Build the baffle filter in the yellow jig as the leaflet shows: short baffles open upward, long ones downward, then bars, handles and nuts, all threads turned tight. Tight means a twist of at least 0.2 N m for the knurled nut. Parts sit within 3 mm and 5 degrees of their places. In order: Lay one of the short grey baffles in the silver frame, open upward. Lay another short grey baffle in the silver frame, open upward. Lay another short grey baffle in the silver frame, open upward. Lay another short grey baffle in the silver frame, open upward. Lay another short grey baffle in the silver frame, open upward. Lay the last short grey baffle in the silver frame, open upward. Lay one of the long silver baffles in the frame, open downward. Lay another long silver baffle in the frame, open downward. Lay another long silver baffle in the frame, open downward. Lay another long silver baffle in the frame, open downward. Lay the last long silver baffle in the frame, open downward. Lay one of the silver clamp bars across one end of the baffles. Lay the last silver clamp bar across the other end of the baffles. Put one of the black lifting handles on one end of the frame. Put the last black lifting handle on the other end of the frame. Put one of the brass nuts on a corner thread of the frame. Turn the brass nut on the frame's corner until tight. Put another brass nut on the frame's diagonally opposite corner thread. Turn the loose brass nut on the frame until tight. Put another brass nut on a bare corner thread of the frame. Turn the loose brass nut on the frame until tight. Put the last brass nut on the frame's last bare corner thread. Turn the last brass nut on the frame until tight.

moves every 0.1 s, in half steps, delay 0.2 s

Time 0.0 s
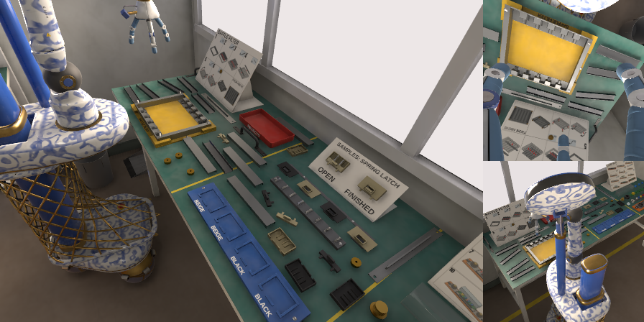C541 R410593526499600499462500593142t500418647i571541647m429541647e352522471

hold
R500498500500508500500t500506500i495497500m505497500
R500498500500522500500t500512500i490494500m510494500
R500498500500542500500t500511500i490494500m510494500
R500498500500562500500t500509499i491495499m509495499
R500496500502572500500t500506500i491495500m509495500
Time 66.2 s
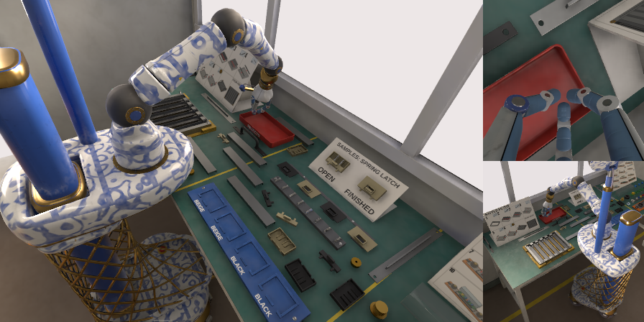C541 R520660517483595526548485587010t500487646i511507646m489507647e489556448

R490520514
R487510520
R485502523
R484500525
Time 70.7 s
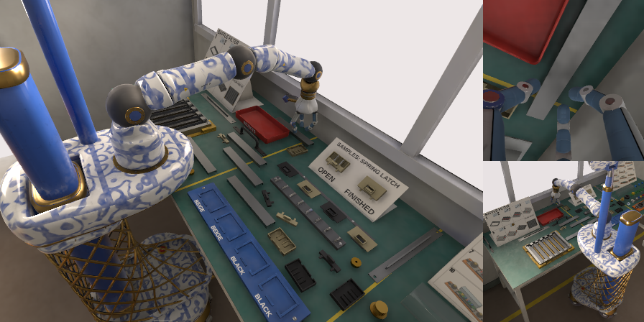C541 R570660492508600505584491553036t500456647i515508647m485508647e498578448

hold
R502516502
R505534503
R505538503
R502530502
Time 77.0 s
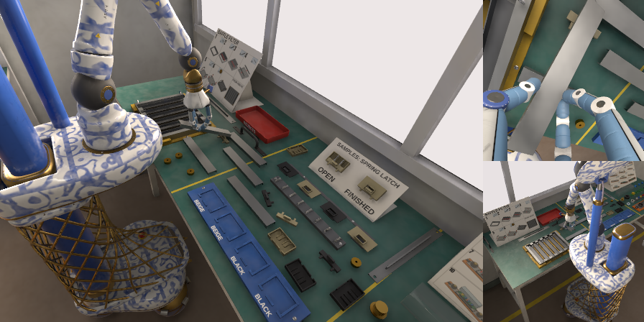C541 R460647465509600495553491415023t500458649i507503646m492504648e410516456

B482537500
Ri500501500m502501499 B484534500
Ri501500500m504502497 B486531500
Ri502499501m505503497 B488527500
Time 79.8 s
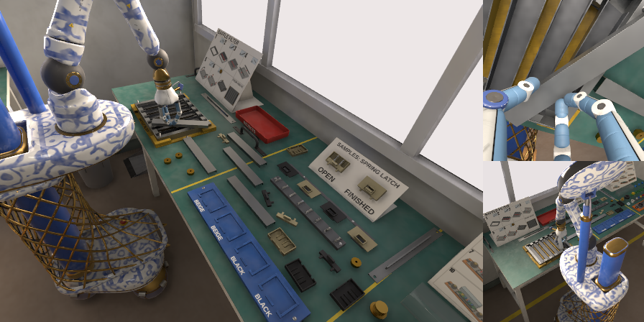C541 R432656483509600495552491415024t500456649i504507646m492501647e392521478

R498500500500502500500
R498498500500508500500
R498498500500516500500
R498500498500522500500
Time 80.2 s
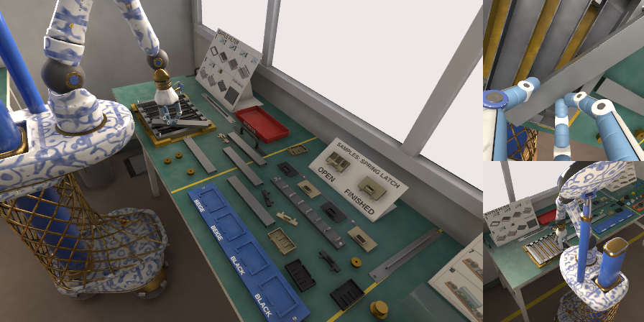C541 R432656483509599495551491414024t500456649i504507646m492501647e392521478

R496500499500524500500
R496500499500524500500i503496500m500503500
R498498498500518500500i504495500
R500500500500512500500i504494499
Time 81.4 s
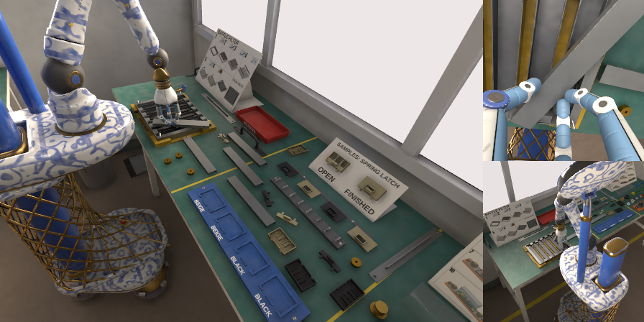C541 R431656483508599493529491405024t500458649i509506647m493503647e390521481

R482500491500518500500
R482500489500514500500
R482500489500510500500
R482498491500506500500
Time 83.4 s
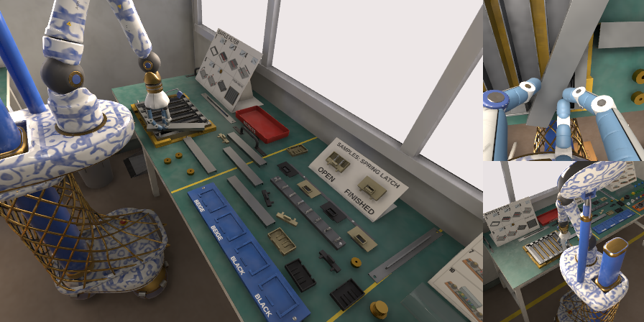C541 R423658476505599491500491400023t500459649i509502647m494504647e388520480

Rt500484499
Rt500483499i505504500m495503500
Rt500493498i505504500m494503500
Rt500504499i502503500
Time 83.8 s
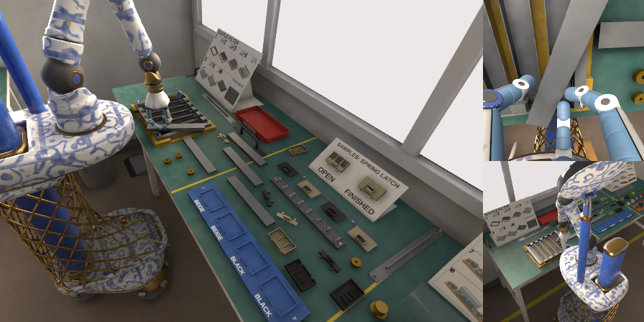C541 R423658476505599491500491400039t500444648i513505646m489506646e388520480

Rt500508499
hold
Rt500504499i500501500
Rt500502500
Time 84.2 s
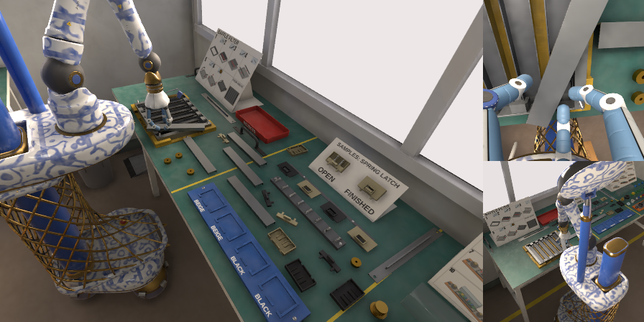C541 R423657476505599491500491400040t500450647i515508646m485509646e388520480

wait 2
R502488500
R508476501500498500500
R527480502504494501500
R547490503507490505500
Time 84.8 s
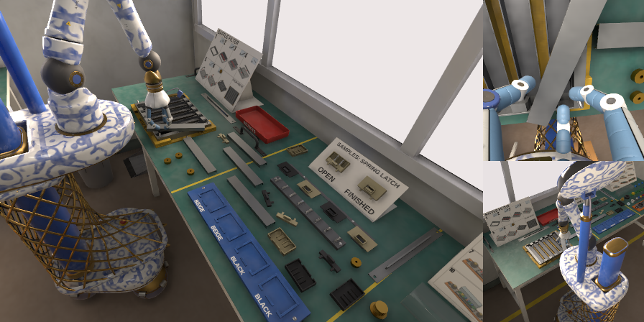C541 R424656476505599491500491400040t500451647i515508646m485509646e387520480

R559500503507488507500
R559502503509488507500
R549502502509492505500
R539500502507494503500
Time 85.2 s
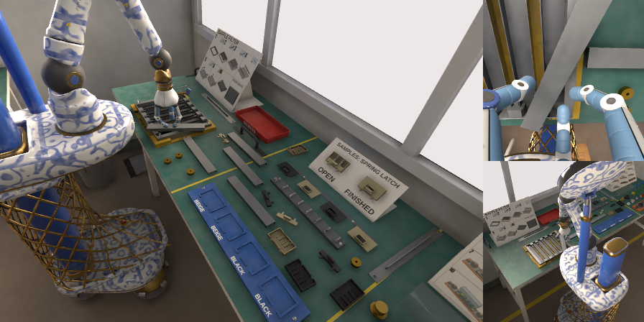C541 R435654477501600497508497400040t500451647i515508646m485509646e394521476

R521500503
hold
hold
hold
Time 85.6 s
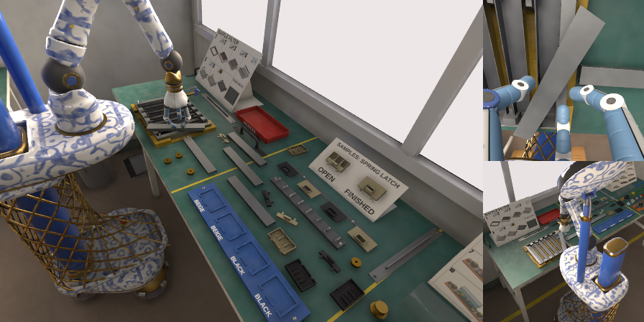C541 R440655478500600500511500401040t500451647i515508646m485509646e398522475

R498512502
R499524504500498500500
R500528502
R500524500
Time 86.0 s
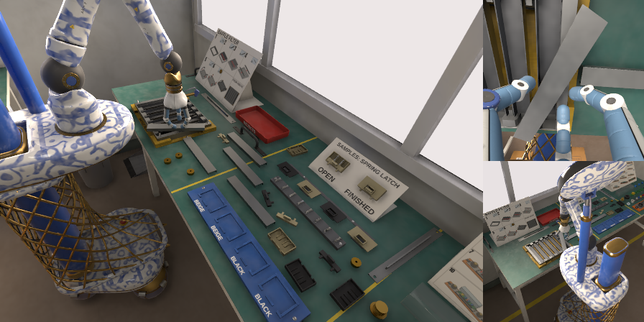C541 R440657478500600500512500401040t500451647i515508646m485509646e400523476

R500514500
hold
hold
Rt500511500i495497501m505497501
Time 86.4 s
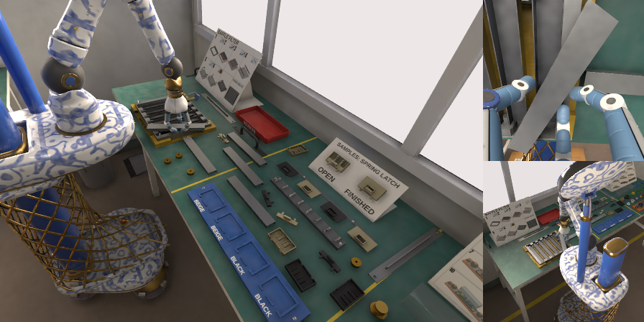C541 R440660478500600500512500401040t500451647i515508646m485509646e403525477

Rt500511501m505497500
Rt500511501i495497500m505497500
Rt500510501i494498500m505497500
Rt500511501m505497500
R498502498t500513500i495497500m505496500
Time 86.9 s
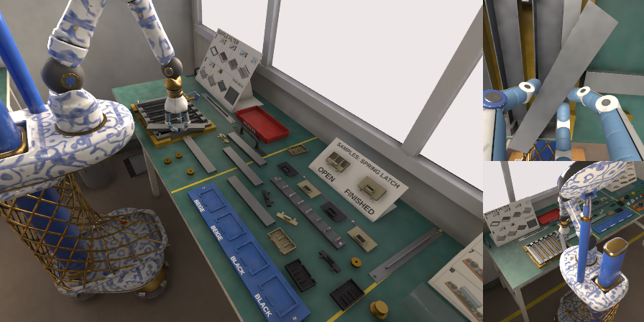C541 R440660478500600500512500401028t500460648i512507648m489507647e403525477

Rt500513499i494495499m505494499
Ri492492496m506492497
Ri491490494m508489494
hold
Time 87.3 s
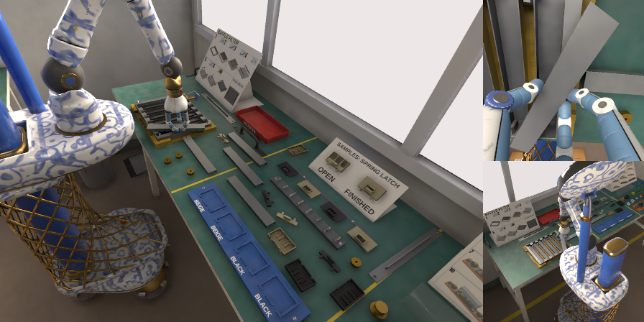C541 R440660478500600500512500401025t500462650i510508649m491507649e402525477

Ri500496498
Ri503496499m504492497
R500500500i504494499m503493497
R500486500i503491498
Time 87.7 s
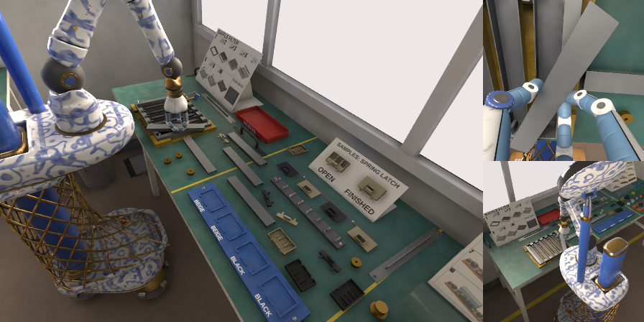C541 R440660478500600500512500401023t500462651i507507648m493506648e403525476

R502472502i502490497m501493498
R502468510500492500500i499489496m499494499
R505474517500482502500
R508486525500472502500
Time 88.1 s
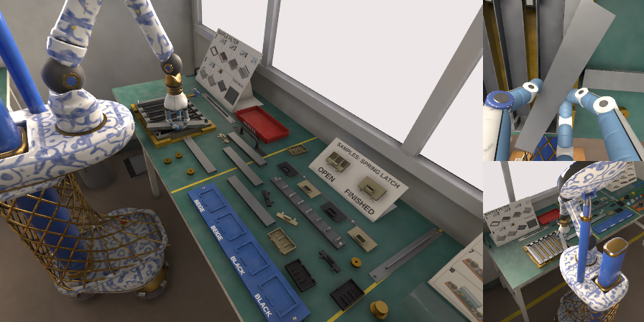C541 R440656479500600500514500401023t500461651i510506647m494507647e399523476

R509494531501468504500
R507498533501466504500
R507498533501466504500
R507502531501468504500
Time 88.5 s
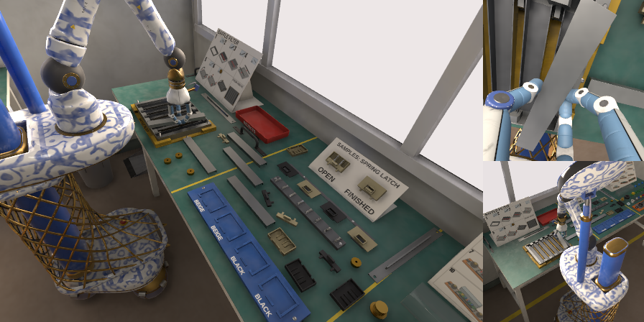C541 R441654485498600500535501406023t500461651i509505647m494507647e399523477

R506506527503472504500
R505514517502482502500
R501520506
R500516500
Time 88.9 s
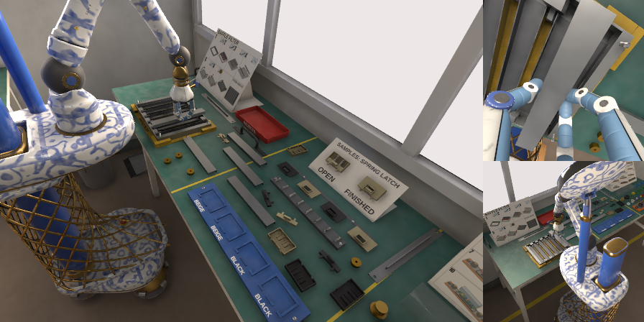C541 R442655490495600500552503415023t500461651i509505647m494507647e400525478

R500506500
hold
hold
R503506495504506501500
R505512491509512503500
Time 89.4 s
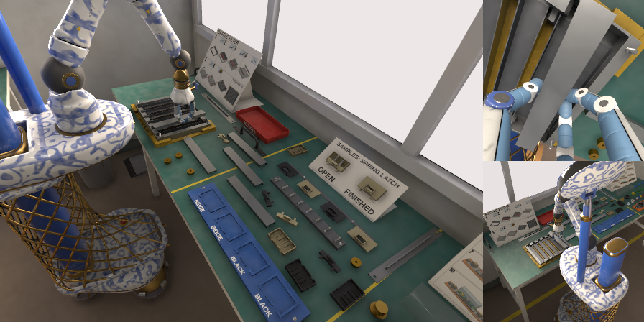C541 R442657491495600501553503415023t500461651i509505647m494507647e403526479

R503510491506510501500
R499506496504504497500
R496504501503500495500
R498504498503500495500
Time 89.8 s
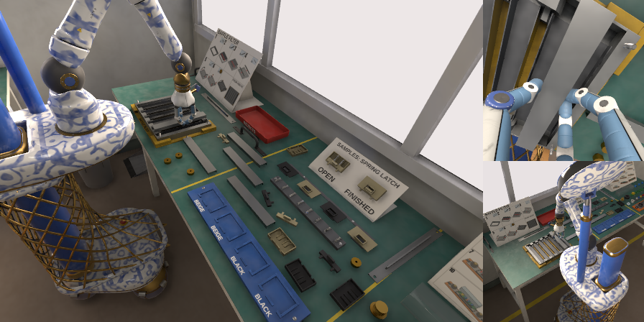C541 R443659489495600505548507412023t500461651i509505647m494507647e405527477

R500506498503500495500
R498508498
R496506499502500498500
R498504498
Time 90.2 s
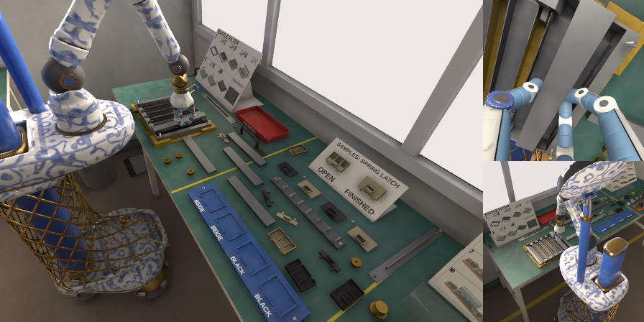C541 R443661489498600507548507413023t500461651i509505647m494507647e406527476

R498504498
R498504498
R498506498499500504500
R500508500497500507500
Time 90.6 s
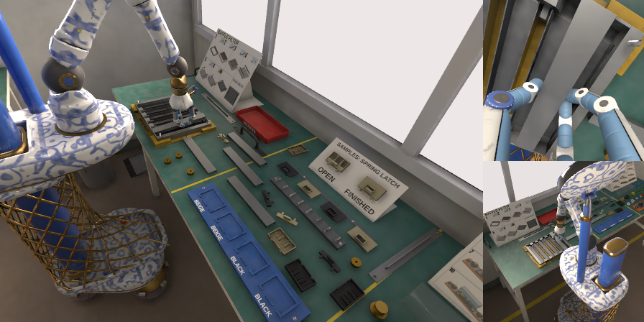C541 R442662489499600507548507413023t500461651i509505647m494507647e407527475

R500510500495500509500
R502508502495500507500
R502506502497500505500
R500502500
